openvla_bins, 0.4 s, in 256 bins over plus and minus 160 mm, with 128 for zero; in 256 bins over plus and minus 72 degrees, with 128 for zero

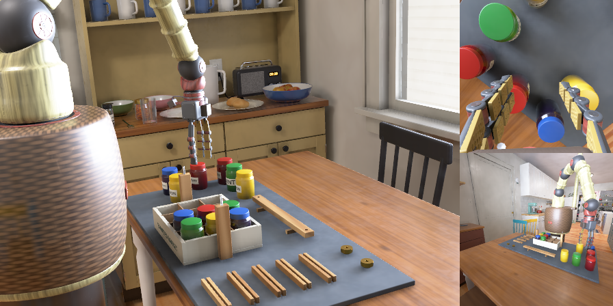R -97 7 1779, 7 97 25, -39 26 -89, 66. Camera 608, -7 -96 -26

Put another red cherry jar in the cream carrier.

121 120 158 128 128 128 127
